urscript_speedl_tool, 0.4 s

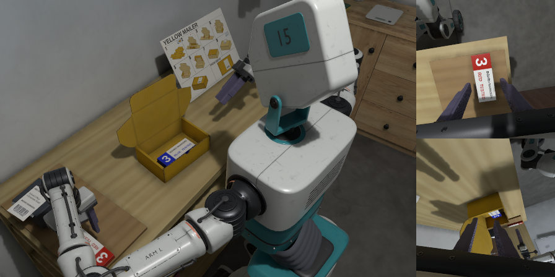R 55 858 1087, -64 63 -43, 32 -28 -90, 40. L -358 937 531, 1 100 -2, -61 -1 -79, 72. Base. Camera 1025, 0 70 71, 100 0 0

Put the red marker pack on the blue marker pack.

speedl(in_tool([0.000, 0.000, 0.000, 0.00, 0.00, 0.00]), a=5) # right
rq_move(176) # right
speedl(in_tool([-0.001, -0.002, 0.124, 0.00, 0.01, 0.02]), a=5) # left
rq_move(190) # left
set_base([0.000, 0.000, 0.000])
